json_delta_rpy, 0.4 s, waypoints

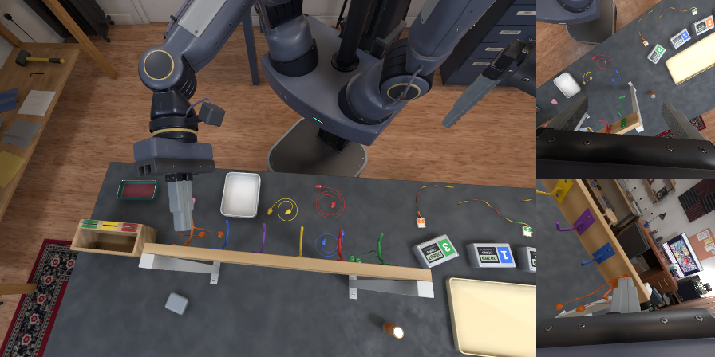R 643 126 1193, 64 69 -34, 57 -12 81, 0. L 349 379 1321, 0 0 -100, 0 100 0, 110. Camera 599 292 1570, -23 -29 -93, -67 74 -6

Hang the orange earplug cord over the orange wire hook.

{"right": {"position": {"x": 15.2, "y": -6.9, "z": -8.2}, "rotation": {"roll": 5.0, "pitch": 4.2, "yaw": -2.1}}, "left": {"position": {"x": -0.2, "y": -0.2, "z": 0.0}}}
